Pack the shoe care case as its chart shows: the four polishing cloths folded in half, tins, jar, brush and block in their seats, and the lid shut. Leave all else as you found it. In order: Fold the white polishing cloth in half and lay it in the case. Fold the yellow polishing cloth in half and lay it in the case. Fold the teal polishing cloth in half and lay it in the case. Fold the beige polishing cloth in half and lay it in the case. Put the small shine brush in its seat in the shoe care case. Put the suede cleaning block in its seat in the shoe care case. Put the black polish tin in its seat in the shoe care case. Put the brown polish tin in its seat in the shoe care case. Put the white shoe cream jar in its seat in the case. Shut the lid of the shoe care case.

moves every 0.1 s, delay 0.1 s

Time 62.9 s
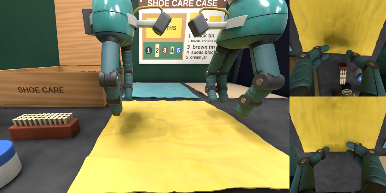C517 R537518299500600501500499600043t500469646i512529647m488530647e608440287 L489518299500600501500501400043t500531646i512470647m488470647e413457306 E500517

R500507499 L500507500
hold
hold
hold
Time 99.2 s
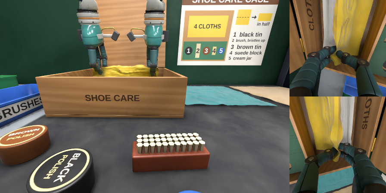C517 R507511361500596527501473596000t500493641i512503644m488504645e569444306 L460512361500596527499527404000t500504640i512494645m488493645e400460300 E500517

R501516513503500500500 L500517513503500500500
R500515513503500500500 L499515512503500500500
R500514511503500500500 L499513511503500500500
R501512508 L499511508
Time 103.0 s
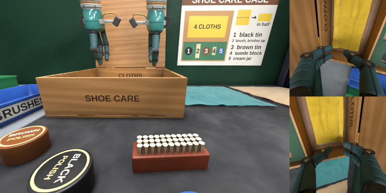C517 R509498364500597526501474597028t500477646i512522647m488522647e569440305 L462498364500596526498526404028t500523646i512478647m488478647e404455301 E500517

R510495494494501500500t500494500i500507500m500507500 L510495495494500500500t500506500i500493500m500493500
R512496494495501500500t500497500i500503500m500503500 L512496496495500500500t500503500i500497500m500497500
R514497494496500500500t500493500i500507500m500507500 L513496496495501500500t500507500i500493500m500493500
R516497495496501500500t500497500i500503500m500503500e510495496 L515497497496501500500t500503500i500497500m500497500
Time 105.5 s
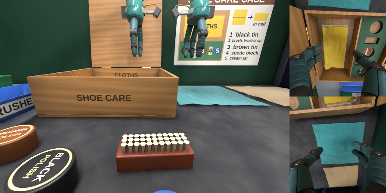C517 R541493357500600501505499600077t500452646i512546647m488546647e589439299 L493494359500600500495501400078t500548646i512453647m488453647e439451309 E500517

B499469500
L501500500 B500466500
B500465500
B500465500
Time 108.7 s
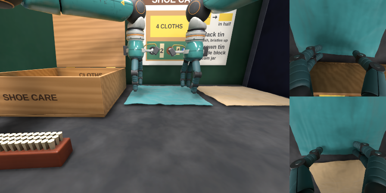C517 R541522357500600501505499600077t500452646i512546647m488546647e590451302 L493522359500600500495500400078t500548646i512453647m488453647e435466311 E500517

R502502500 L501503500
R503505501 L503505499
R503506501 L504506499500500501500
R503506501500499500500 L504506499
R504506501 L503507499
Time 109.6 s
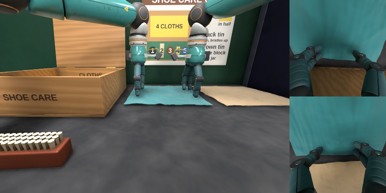C517 R543526358500600501504499600077t500452646i512546647m488546647e591453302 L496526358500600500495500400078t500548646i512453647m488453647e437468311 E500517

hold
L500500500
R500502500 L500502500
R500504500 L500504500
R500505500 L500505500
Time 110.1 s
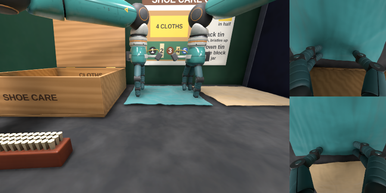C517 R543526358500600501504499600077t500452646i512546647m488546647e591453302 L496527358500600500495500400078t500548646i512453647m488453647e437469311 E500517

R500505500 L500504500
R500506500m500501500 L500505500
Ri500501500 Lt500500499
Rm500502500 L500506500
hold
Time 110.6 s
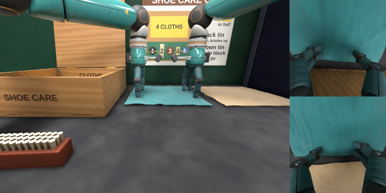C517 R543527358500600502504498600077t500452646i512546647m488546647e591454302 L496528358500600501496501400078t500548646i512453647m488453647e437469311 E500517

hold
Lm500501500
Rm500502500
Ri500502500
Lt500500501
Ri500502499
Rm500503500
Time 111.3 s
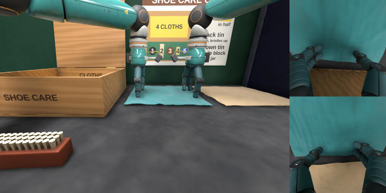C517 R543527358500600502504498600077t500452646i512547647m488546646e591454302 L496528359500600501496501400078t500548645i512453647m488453646e437469311 E500517

hold
Rt500504500i500495500m500497500 Lt500496500i500504500m500505500
Rt500505500m500495501 Li500505500
R500506500500500500500i500494501 L500506500
Ri500494500m500494500 Lt500495500i500505500m500505500
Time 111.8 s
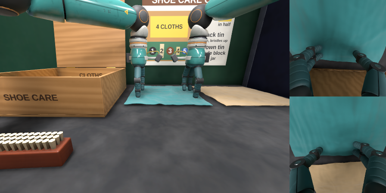C517 R543527358500600501504499600076t500452645i512545646m488546646e591454302 L496528359500600501496501400078t500548645i512453646m488453646e437469311 E500517

Ri500495500m500495500 Li500505500
Ri500495500 Lt500499500i500505500m500506500
Rt500501500i500495500m500495500 Lt500493500
Lt500479498i500515499m500516499
Ri500495500m500495500 Lt500466494i500525497m500526497
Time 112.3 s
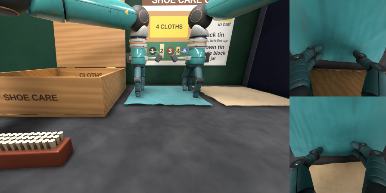C517 R543527358500600502504498600073t500452645i512541646m488545646e591454302 L496528359500600501496501400077t500548645i512455646m488454646e437469311 E500517

Rt500501500m500495500 Lt500463491i500529495m500529495
Ri500495500 Lt500469489i500528493m500528493
Rm500494500 Lt500479492i500524494m500525494
Rt500508500m500495500 L500504499t500486496i500518496m500519496
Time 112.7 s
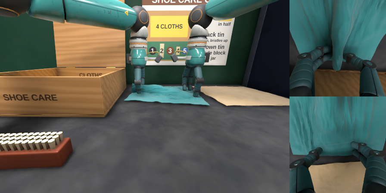C517 R543527358500600502504498600074t500451645i512540646m488544646e591454302 L496529359500600501496501400012t500511637i512482642m488481642e437470311 E500517

Rt500522498i500486498m500485499 L500503500t500491498i500513497m500514497
Rt500535494i500476496m500475497 L500504500t500490497i500513497m500514497
Rt500537491i500472494m500471495 Lt500488495i500514495m500515495
Rt500530490i500475493m500470493 L500506499t500486494i500515495m500515495
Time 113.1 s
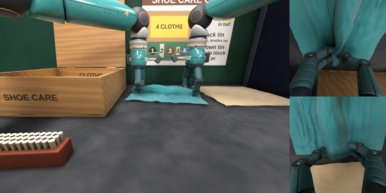C517 R543527358500600502504498600047t500468644i512528645m488537646e591454302 L496529359500600501495501400000t500504637i512492642m488491642e437470311 E500517

Rt500519492i500480494m500473493 Lt500485493i500515494m500516494
R500504499t500513496i500484496m500480495 Lt500484492i500516493
R500503501t500510498i500487497m500486497 L499506499m500517493
R500504500t500511496i500486495m500486496 Lt500483491i500517492m500518492
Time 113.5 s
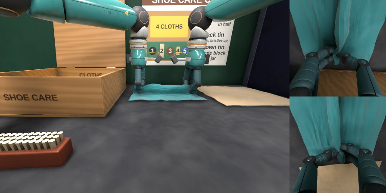C517 R543528358500600502504498600000t500495636i512507641m488510641e591454302 L496528359500600501495501400000t500504639i512493643m488492643e437470311 E500517

R500506500t500513494i500484494m500485495
Rt500514493i500483493m500484494 L500506499t500483490i500518491
Rt500515493
R500506499i500483492 Lm500519491
Rt500516492m500484493
Ri500482492m500483493
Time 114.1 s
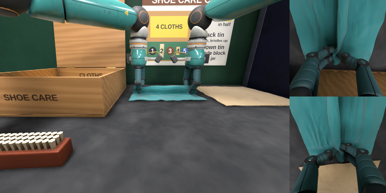C517 R543527358500600502504498600000t500495639i512505643m488508643e591454302 L496528359500600501495501400000t500503640i512493644m488492644e437470311 E500517

Rt500517491i500482491
hold
Ri500481491m500482492
hold
R500506499t500518490 L500505499
R500502499i500481490 L500500499
R500496499m500482491 L499494499
R500487498499500500500t500519489i500480489 L499485499t500483490
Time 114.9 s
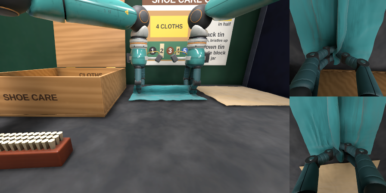C517 R543527358500600502504498600000t500494640i512505644m488507644e591454302 L496528358500600501495501400000t500503640i512493644m488493644e437469311 E500517

R499478498499500500500m500482490 L500477499t500482489i500518491
R499473498499500500500 L500472498
R500472498499499500500 L500471497499499500500i500519491m500519491
R500470497 L500470497
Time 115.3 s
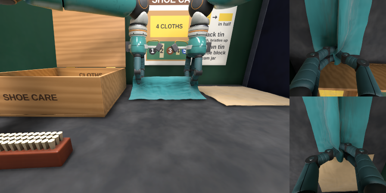C517 R543517357500600500504500600000t500495640i512505644m488507644e591451301 L495517358500600500496500400000t500503640i512493644m488493644e436465311 E500517

R501470496e500483496 L500470496
R500470495499499500500 L501471494500499500500t500481489i500519490
R499472493 L500472493
R500474492 L500474492499499500500m500519490
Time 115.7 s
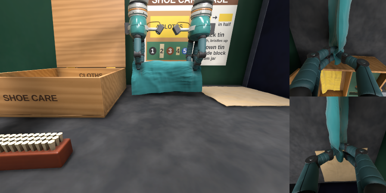C517 R543504355500600499502501600000t500495640i512505644m488507644e592444299 L496504355500600500497500400000t500504640i512494645m488493644e436458310 E500517

R500476491 L500475491499499500500m500520490
R499478490500499499500 L500478489t500480488
R498481487 L499480487
R497481483 L498481483i500520489e489483495
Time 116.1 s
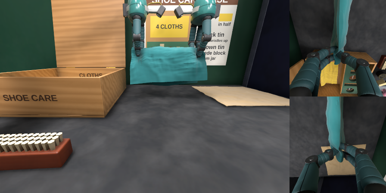C517 R543494350501600499501501600000t500495640i512505644m488507644e593440297 L495494351499600499498499400000t500503641i512493645m488493645e435452309 E500517

R497482479 L497482479e487483495
R495483475 L496483475e483483493
R494485473 L495485472e482482492
R493486472 L493486471e482484492
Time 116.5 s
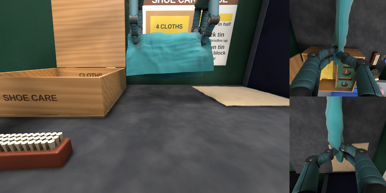C517 R541486340501600500501500600000t500495640i512505644m488507644e596435293 L494486341499600500498500400000t500503641i512493645m488493645e430445307 E500517

R493489472e507490490 L493489472e482491493
R492492473e505491491 L492493474e483494495
R491496475e504494494 L491496475
R489498477e502497497 L491498477
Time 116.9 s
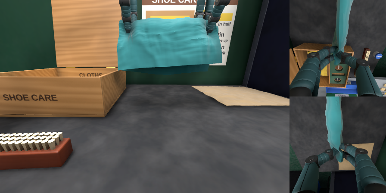C517 R537481328501600500501500600000t500495640i512505645m488507644e599431289 L490482329499600500498500400000t500503641i512493645m488493645e422440304 E500517

R488499479e500496498 L489499479
R487500480e498494498 L487500480
R484501479 L485501479
R482501479499500501500 L482501479
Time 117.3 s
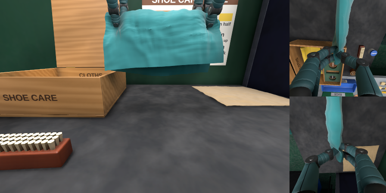C517 R532481319501600500501500600000t500495640i512505645m488507644e599429288 L484481319499600500498499400000t500503641i512493645m488493645e414439301 E500517

R480500481 L480500481
R479500481 L479501481
R477501481 L478501481
R475501482 L476501481
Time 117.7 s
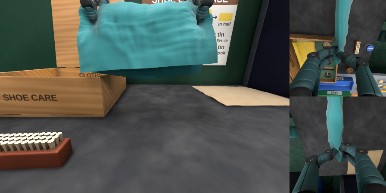C517 R523481310500600499501501600000t500495640i512505645m488507644e595427290 L475482310499600500498499400000t500503641i512493645m488493645e404439297 E500517

R474501482 L475501482
R475501484 L475502484
R477502486e479492504 L476502486e476499481
R481502489 L481501489
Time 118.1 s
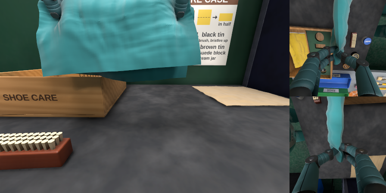C517 R512482302500600499501501600000t500495640i512505645m488507644e586424293 L464482303499600499498499400000t500503641i512493645m488493645e393440290 E500517

R485501491 L486501492500500500500
L493501496
R498500499
hold
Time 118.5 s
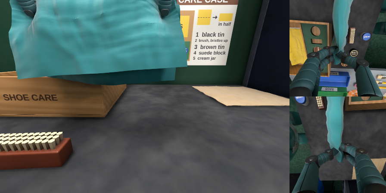C517 R506482299500600499501501600000t500495640i512505645m488507644e580422294 L459483300500600499498499400000t500503641i512493645m488493645e387440285 E500517

hold
hold
B500503500
B500508500
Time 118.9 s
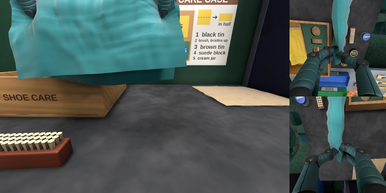C517 R506482299500600499501501600000t500495640i512505645m488507644e580422294 L459483300499600499498499400000t500503641i512493645m488493645e387440285 E500517

B500514500
B500520500
B501525500
B501528500
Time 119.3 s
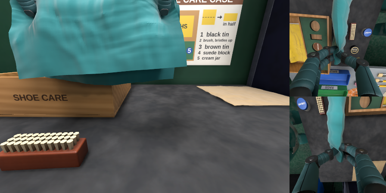C517 R506482299500600499501501600000t500495640i512505645m488507644e582422294 L459482300499600499498499400000t500503641i512493645m488493645e388440285 E500517

B500531500
B500533500
B501534499
B501535499
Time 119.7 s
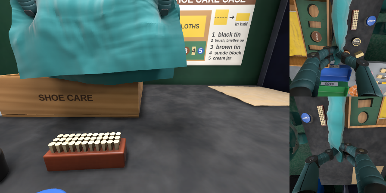C517 R506482299500600499501501600000t500495640i512505645m488507644e582422294 L459482300499600499498499400000t500503641i512493645m488493645e389440285 E500517

B501534500
B500531500
R501500500 B500527500
B500523500
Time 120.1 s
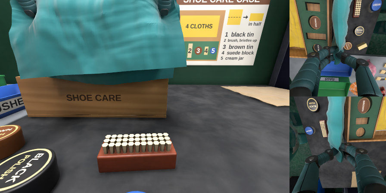C517 R506482299500600499501501600000t500495640i512505645m488507644e582422294 L459483300500600499498499400000t500503641i512493645m488493645e389440285 E500517

B500519500
B500514500
B500508500
hold
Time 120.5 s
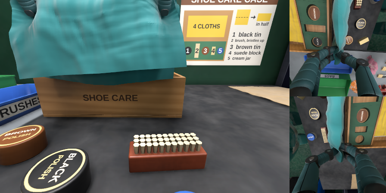C517 R506482299500600499501501600000t500495640i512505645m488507644e581422294 L459483300500600499498499400000t500503641i512493645m488493645e388440285 E500517

hold
hold
hold
L499500500
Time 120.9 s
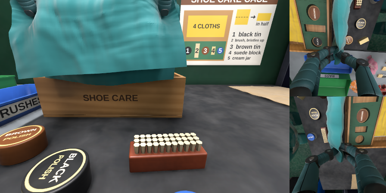C517 R506482299500600499501501600000t500495640i512505645m488507644e580422294 L459483300499600499498499400000t500503641i512493645m488493645e387440285 E500517

hold
hold
hold
hold
hold
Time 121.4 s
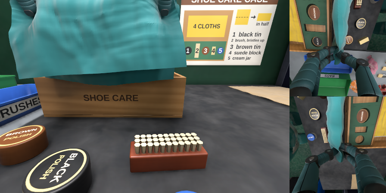C517 R506482299500600499501501600000t500495640i512505645m488507644e580422294 L459483300499600499498499400000t500503641i512493645m488493645e387440285 E500517

hold
R500502504 L500502504
R501504508501500500500 L500503508501500500500
R501506513 L501505513
R501506516501500500500 L501506516501500500500
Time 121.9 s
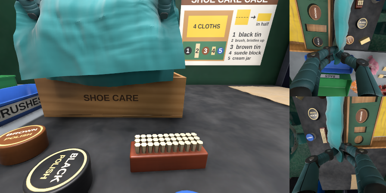C517 R507483301500600499501501600000t500495640i512505645m488507644e581423294 L459483302499600500498500400000t500503641i512493645m488493645e387440285 E500517

R501508519502500500500 L501508519502500500500
R501508520 L501508520502500500500
R501508520502500500500 L501508520
R500508521 L501508520502500500500
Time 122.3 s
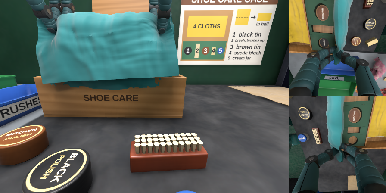C517 R507486309500600501501499600000t500495640i512505645m488507644e580426296 L460486310500600502498502400000t500503641i512493645m488493645e389443288 E500517

R500508520502500500500 L500508520
R501508520503500500500 L500507520502499500500
R501507521e497503502 L500507520503499500500e503501504
R500507521502500500500 L500507520503500500500
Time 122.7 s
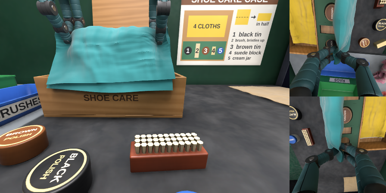C517 R507490318500600505501495600000t500495640i512505645m488507644e579429298 L460490319500600504499504400000t500503641i512493645m488493645e391446290 E500517

R500507520503500500500 L500506521503500500500
R500507520504500500500 L500506521503500500500
R500506521504500500500 L500506520503500500500
R500506521503500500500 L500506520503500500500
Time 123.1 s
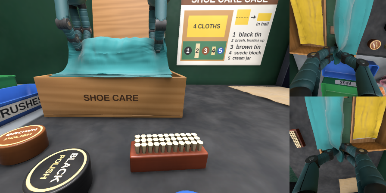C517 R507493328500600508501492600000t500495640i512505644m488507644e578431300 L460493328500600508499508400000t500503641i512493645m488493645e393447292 E500517

R500506521503500500500 L499506521504500500500
R500506521504500500500 L499507520504500500500
R500507521504500500500 L500507519503500500500
R500508520503500500500e495502502 L500507520503500500500
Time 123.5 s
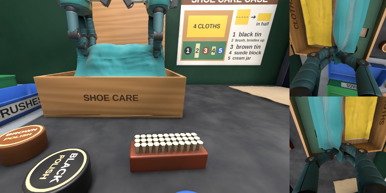C517 R508495337500599513501487599000t500495640i512505644m488507644e576434301 L460496337500599513499513401000t500503641i512493645m488493645e394449294 E500517

R500508520503500500500e496503502 L500508520504500500500
R500508519504500500500 L500509519504500500500
R500510519504500500500 L500511518504500500500
R500510520504500500500 L500511518504500500500
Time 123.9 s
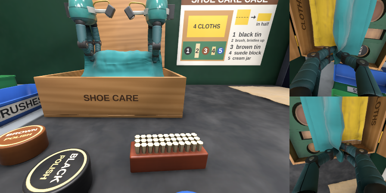C517 R508499346501598518501482598000t500495640i512505644m488507644e574436303 L460499346500598518499518402000t500503641i512493645m488493645e397451296 E500517

R500511519504500500500 L500511518504500500500
R500512518504500500500 L500512518504500500500
R500512518504500500500 L500513517504500500500
R500512518504500500500 L499513516504500500500
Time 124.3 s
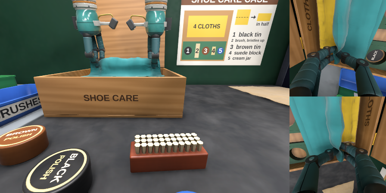C517 R508504355501597523501477597000t500495640i512505644m488507644e572440305 L461504354500597523499523403000t500503641i512493645m488493645e398455298 E500517

R500513517504500501500 L500513516504500500500
R500515516504500500500e495507503 L500515515504500500500e503504503
R500516516504500500500e494507503 L500516515504500500500
R500515514503500500500e495508503 L499515515503500500500
